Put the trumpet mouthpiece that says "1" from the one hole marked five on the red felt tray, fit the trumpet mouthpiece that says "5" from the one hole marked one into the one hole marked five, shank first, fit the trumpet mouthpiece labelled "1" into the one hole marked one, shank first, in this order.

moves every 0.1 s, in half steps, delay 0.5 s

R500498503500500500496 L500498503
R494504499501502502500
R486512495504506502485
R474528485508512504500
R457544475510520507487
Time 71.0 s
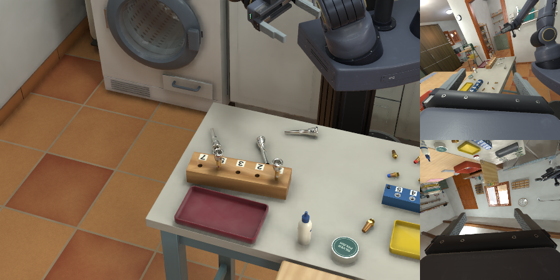C542 R549729601568507427574488567110e552680691 L684740595401507484489541591110e730696671

R443556467514526509500
R438562464517530510487
R435566463518530511500
R434568462517530512500e495494426
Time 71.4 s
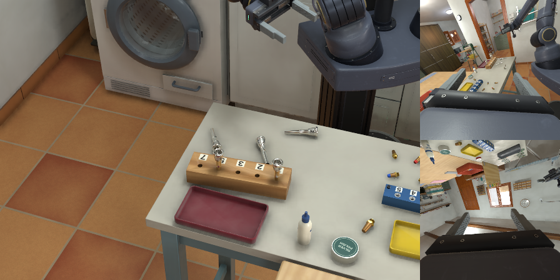C542 R546731600565509425576487564095e552680690 L684740595401507484489541591110e730696671

R433566460517532512487e475508473
R434566462518532511500e454522519
R431570464518532511487
R430570462518532511500
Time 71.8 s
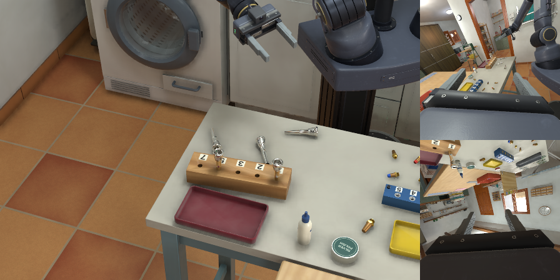C542 R534743593549522415587486547069e551678679 L684740595401507484488540591110e730696671

R430570460520534513497 L500500500
R434568462520532513500
R441566464517528510500
R451566464513524508500
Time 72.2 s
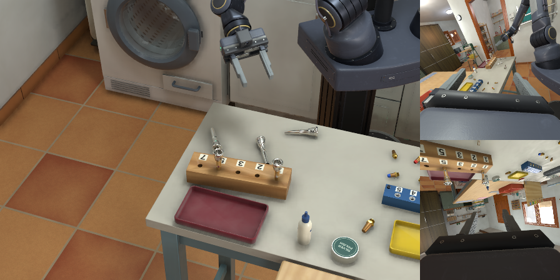C542 R520758584527537411596490525049e546679673 L684740595401507484489540591110e730696671

R468560467509516506500
R483554470505508504500e430580510
R494544475e438582516
R499528486500502500500e455570521
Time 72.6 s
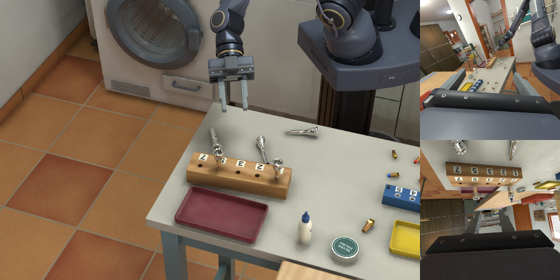C542 R506773575503550413600496501040e533687675 L684740595401507484489540591110e730696671

R500514493e472548519
Re487522510
hold
hold
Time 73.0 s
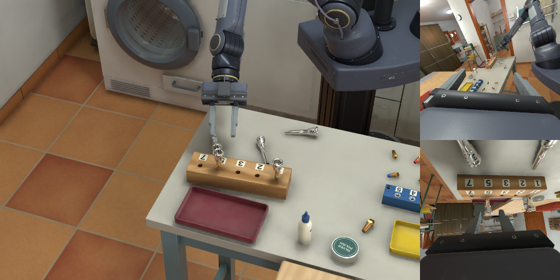C542 R500786568493555417600500492040e517703676 L683740595401507484489540591110e730696671

hold
hold
hold
hold
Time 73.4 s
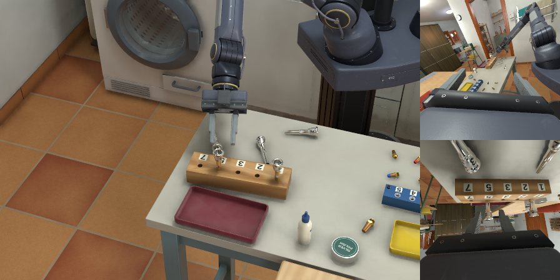C542 R499789566492555417600500491040e511713679 L683740595401507484489541591110e730696671

hold
hold
hold
R501496504
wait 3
R498504494500500500490e490516500
R496510485e476546508
R493518478e468568507
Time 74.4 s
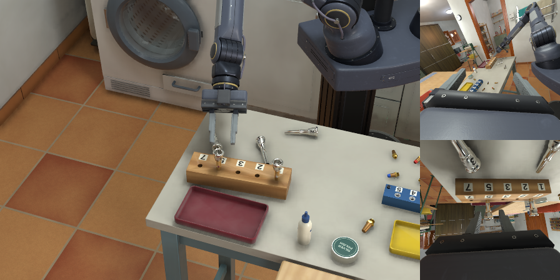C542 R499789566492555417600500491040e511713679 L683740595401507484489540591110e730696671

R490526470e468572494
R491526467e474560482
R495522469
R497512482
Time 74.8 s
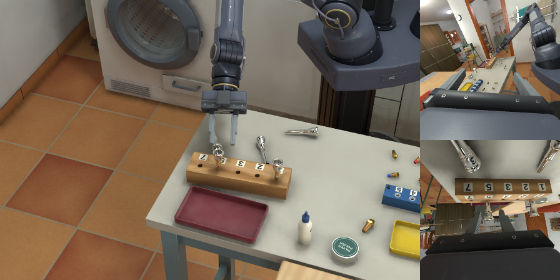C542 R499790565492555417600500491040e510714679 L683740595401507484489540591110e730696671

R498506491
R500500497
R500498500
hold
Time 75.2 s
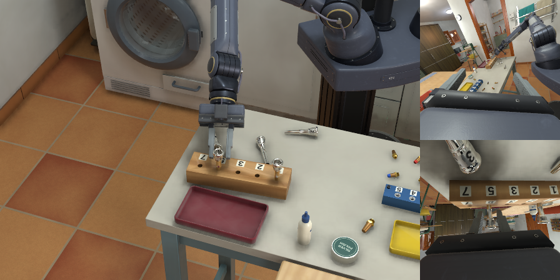C542 R497795558492555417600500491030e504728678 L683740595401507484489540591110e730696671

R500498503500500500470
hold
hold
hold
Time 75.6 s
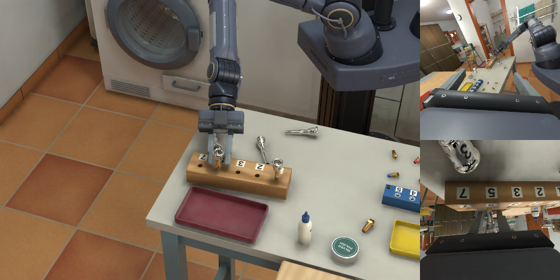C542 R497797556492555417600500491030e502732676 L683740595401507484489540591110e730696671

hold
hold
hold
hold
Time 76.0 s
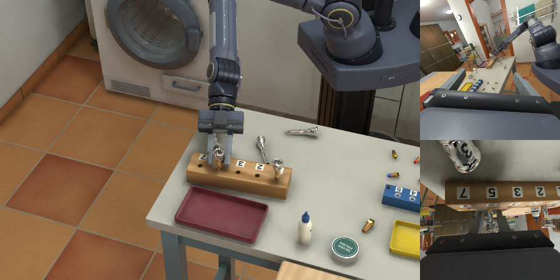C542 R497797556492555417600500491030e502731676 L683740595401507484489540591110e730696671

R501490502
R501480502
R502466503e510470500
R500456503e508478511
R500452500502496503500
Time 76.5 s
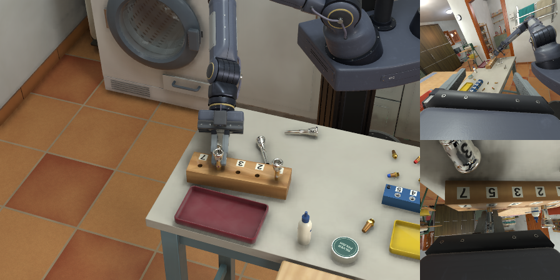C542 R497797556492555417600500491013e502731676 L683740595401507484489540591110e730696671

R502454496505492506500
R503464490508486511500
R505474486514482515500
R507484482516478518500
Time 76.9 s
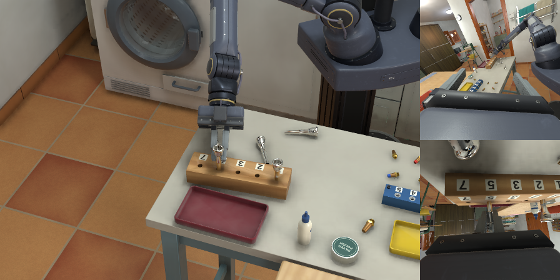C542 R497792556492555417600500491013e504727675 L683740595401507484489540591110e730696671

R506486481518476521500
R505488479519474523500
R505486479519474523500
R504488482518476521500
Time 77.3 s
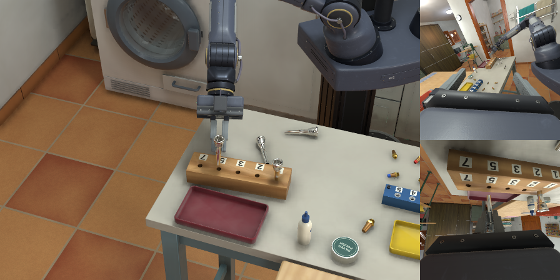C542 R497784554495559420600506499013e503728677 L683740595401507484489540591110e730696671

R504490482518476521500
R506494481520476520500
R506498478520476520500
R506500478518476521500
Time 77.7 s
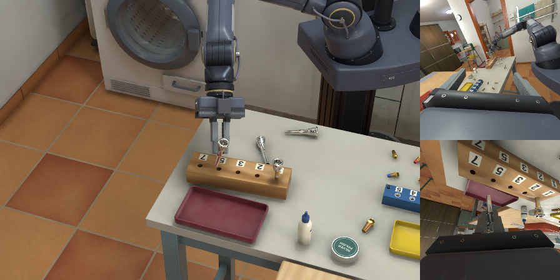C542 R498782549500571430595522521013e502731668 L683740595401507484489540591110e730696671

R506504478519474523500
R505506479518474521500
R503506478518474521500
R505506479518476521500
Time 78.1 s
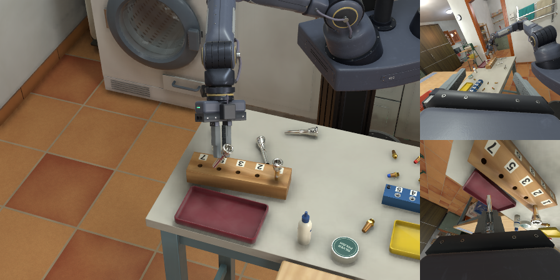C542 R499781545500579439587530540013e503730660 L683740595401507484489540591110e730696671

R506506478518476521500
R506506478519476523500
R505508479518476521500
R506512481518474521500
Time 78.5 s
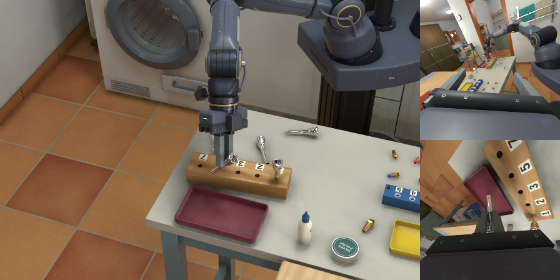C542 R500782539498587451571536560013e505730648 L683740595401507484489540591110e730696671

R504514485519476523500
R504516485519476523500
R504516485518476521500
R505518486520474520500
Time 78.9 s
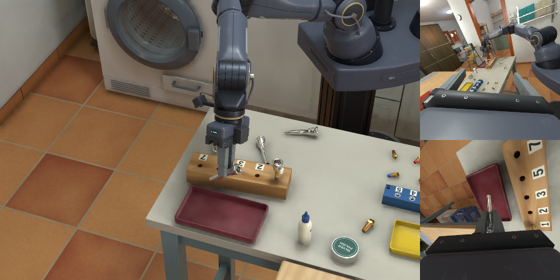C542 R501784534491593464553535577013e509730636 L683740595401507484489540591110e730695671

R503516488520476520500e531506457
R503520488518476521500e531506457
R503522490518474521500
R502528493518474521500
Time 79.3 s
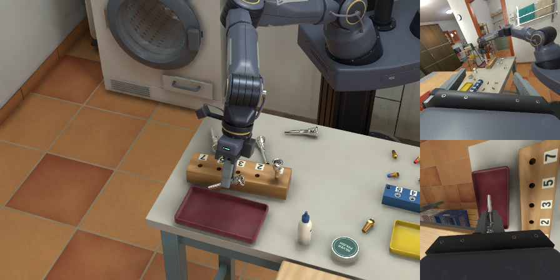C542 R501788530482595475532530590013e514732624 L683740595401507484489540591110e730695671

R502532496518476521500
R502534499517478520500
R502528499516480518500
R500522500512484513500
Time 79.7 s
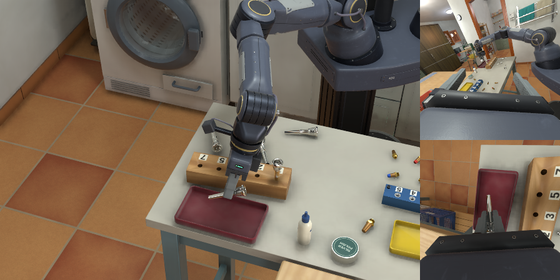C542 R502793527471594485510519598013e520734615 L683740595401507484489540591110e730695671

R503512500506490508500
hold
hold
R500496503500500500500
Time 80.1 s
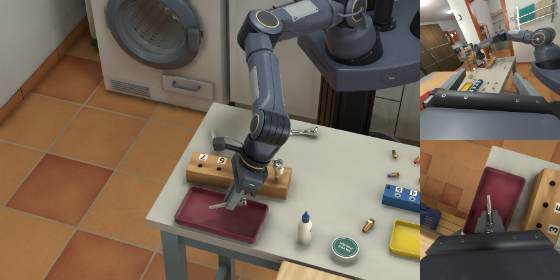C542 R502801525459591491491505599013e524737609 L683740595401507484489540591110e730695671

hold
R501498502
R501502502
R501506502
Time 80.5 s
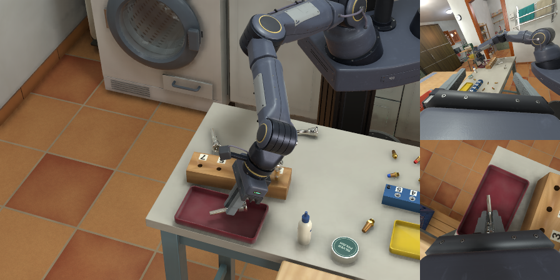C542 R502803525455589493484500599013e525739607 L683740595401507484489540591110e730695671

R501506504
R501506504
R500508503
R501508502
R501508502
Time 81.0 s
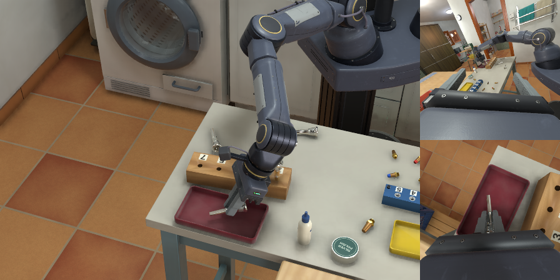C542 R502804525455589493484500599013e526740607 L683740595401507484489540591110e730695671

R502506503
R501506504
R501504502
R501496502
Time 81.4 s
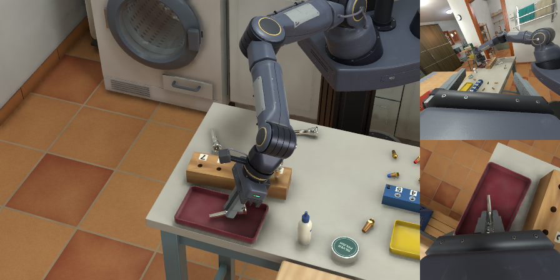C542 R502806525455589493484500599013e525741607 L683740595401507484489540591110e730695671

hold
hold
hold
hold
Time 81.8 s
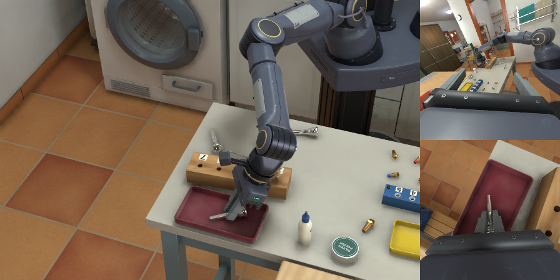C542 R502808525455589493484500599013e525742607 L683740595401507484489540591110e730695671

hold
R500498503500500500527
hold
hold
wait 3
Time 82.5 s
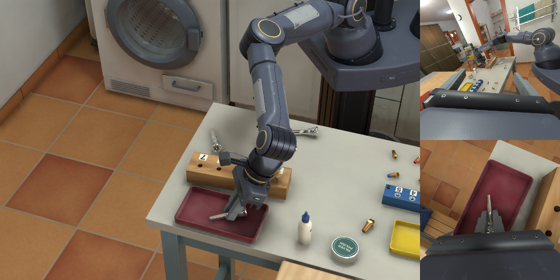C542 R502808525455589493484500599013e525742607 L683740595401507484489540591110e730695671

R501486502
R502474503
R508454507500494500500
R513438510500488500507
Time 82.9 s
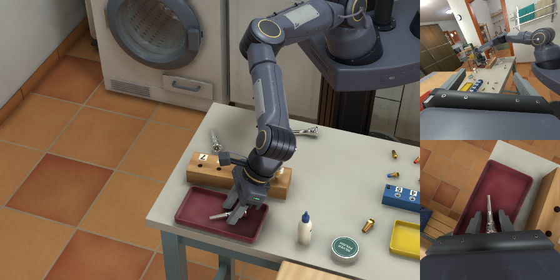C542 R502808525455589493484500599040e525742607 L683740595401507484489540591110e730695671

R519426516500482500500
R529420523502474499500
R537422530502468499500e483440548
R543430535500464497500e484438552
R553446541500464497500
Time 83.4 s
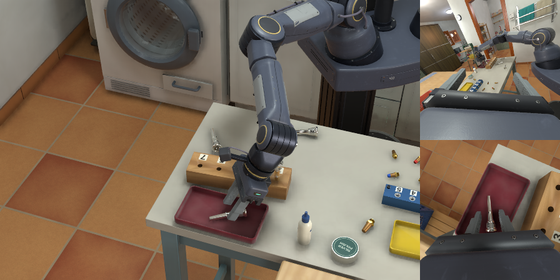C542 R503801526455589492481500598040e524737609 L683740595401507484489540591110e730695671

R561464545502464499500
R563480548502464499500
R563492548500466497500
R558502544502472496500
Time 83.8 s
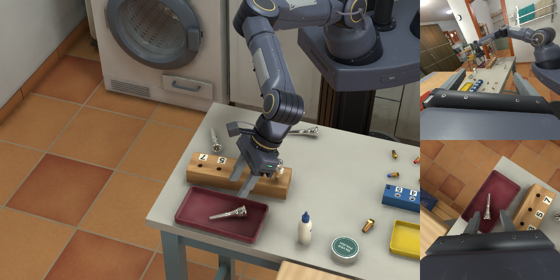C542 R508787529458589485465499594047e521728616 L683740595401507485489540591110e730695671

R547508537502478496500
R535508527502484499500
R520506517500490500500e500492510
R510504507e502494503
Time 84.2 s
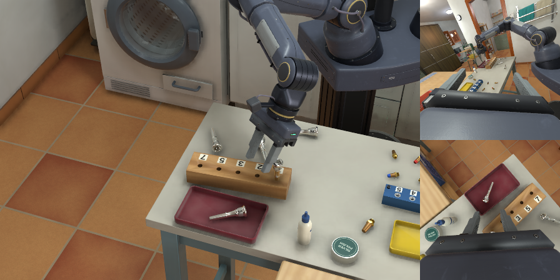C542 R522779540465590473438499578047e517716631 L683740595401507485489540591110e730695671

R504502505
hold
hold
hold
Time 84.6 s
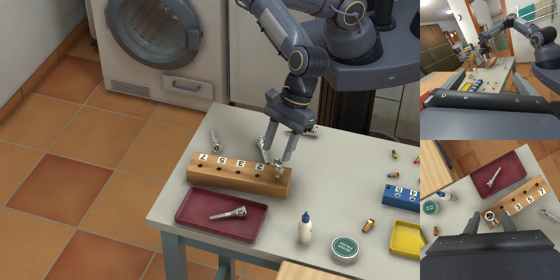C542 R531780546470590469427500569047e516715635 L683740595401507485489540591110e730696671

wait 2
R498506501500500500492
R496518498
R495530496
R494538495
R496530498
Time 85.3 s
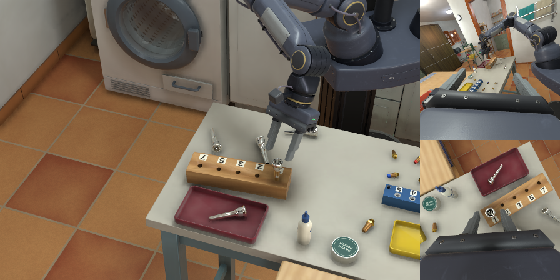C542 R532781547471590469426500568047e516714635 L683740595401507484489540591110e730696671

R498518501
R501506502
hold
R501498502
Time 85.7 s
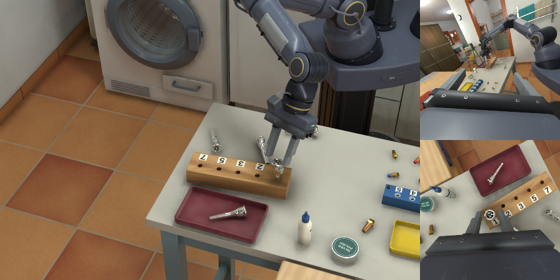C542 R531786546471590469426500568039e516716634 L683740595401507484489540591110e730696671

R500498503500500500461
hold
hold
hold
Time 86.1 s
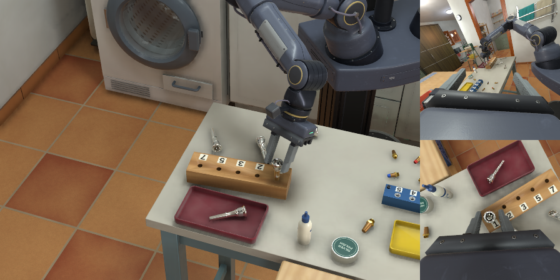C542 R531790546471590469426500568039e515719633 L683740595401507484489540591110e730696671

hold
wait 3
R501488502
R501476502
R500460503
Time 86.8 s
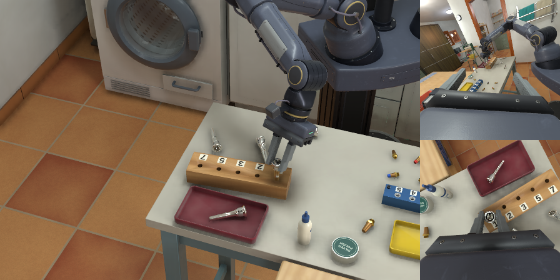C542 R531790546471590469426500568026e515719633 L683740595401507484489540591110e730696671

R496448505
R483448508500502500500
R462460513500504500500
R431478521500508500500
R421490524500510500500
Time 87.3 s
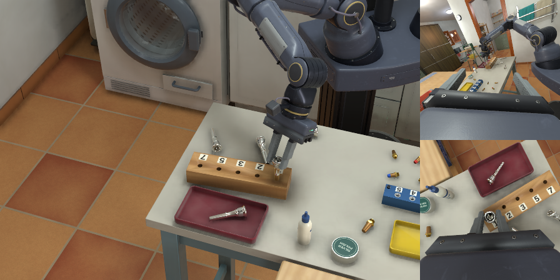C542 R530785545471590469426500568027e515717634 L683740595401507484489540591110e730696671

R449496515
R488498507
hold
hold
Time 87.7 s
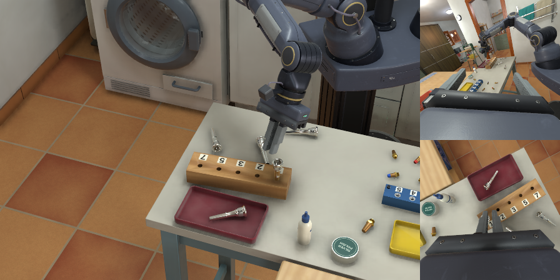C542 R525777547471591469428500569002e516714637 L683740595401507484489540591110e730696671

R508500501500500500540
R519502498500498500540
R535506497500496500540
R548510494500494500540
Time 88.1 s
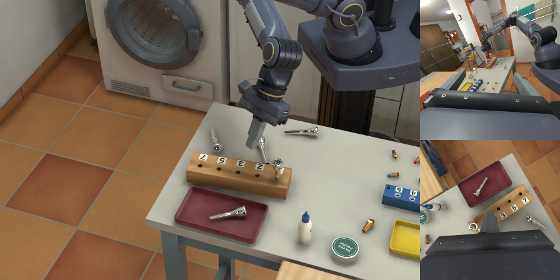C542 R516777550470591471430500572000e514713642 L683740595401507484489540591110e730696671

R554512492500494500532
R552510493500494500500
R541506495
R526504498
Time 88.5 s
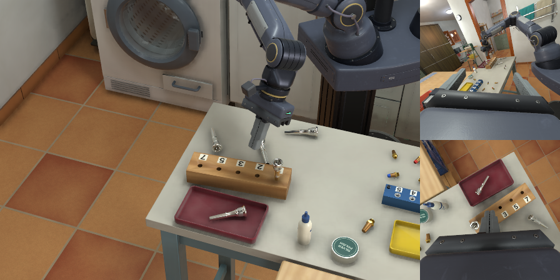C542 R519777549470591470430500571007e514713642 L683740595401507484489540591110e730696671

R513502500
hold
hold
hold
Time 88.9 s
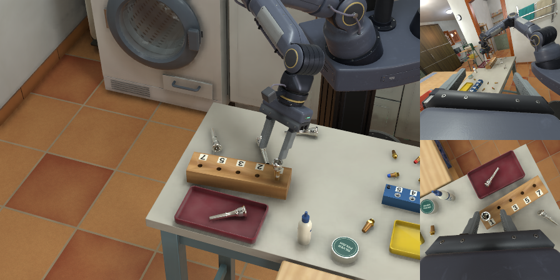C542 R529780547471591469427500568047e515714637 L683740595401507484489540591110e730696671

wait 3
R498508501500498500492
R497520500
R495532496
R496538495
R499530498
